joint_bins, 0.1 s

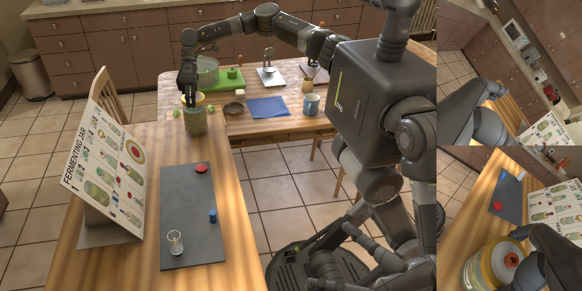R joints 105 67 -118 68 -41 72 95, 464 -436 1050, 1 1 -100, 28 96 1, 86, tips 12 -1 124, 26 99 126, 7 100 125, -10 43 56, -22 42 51. L joints -2 32 68 127 86 -85 74, 315 444 1239, 63 -77 -9, -75 -64 19, 96, tips 15 12 123, 21 -106 124, 4 -106 125, -13 -107 122, -28 -104 102. Torso joints 386. Base. Camera 521 724 1718, -10 -78 -62, -99 16 -5

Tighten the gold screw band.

130 129 128 131 127 128 130 188 128 128 128 128 128 128 128 128 128 128 128 128 128 128 128 128 128 128 128 128 128 128 255 128 128 128 128 128 128 128 128 128 128 128 128 128 128 128 128 128 128 128
